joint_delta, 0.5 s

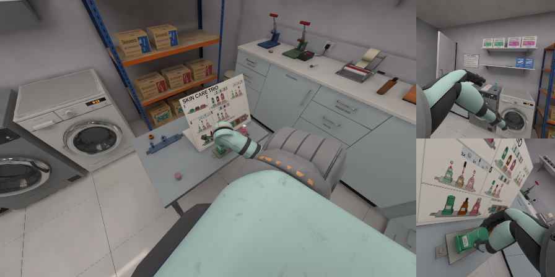R joints -17 33 2 130 40 -123 115, 270 -432 93, 0 -1 -100, 40 -92 1, 26, tips 13 20 105, 21 59 106, 5 58 105. L joints -46 55 69 130 118 -44 49, 283 452 471, 65 -61 -46, -76 -51 -40, 81, tips 13 10 103, 18 -89 104, 3 -89 105. Torso joints 410. Base. Head -49 51. Camera 42 -58 657, 41 -47 -78, -75 -66 0

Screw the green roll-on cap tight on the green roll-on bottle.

R497504501503502507495481t503526490i498486496m499487495 L500500501500500500500500 B500500500 E500500
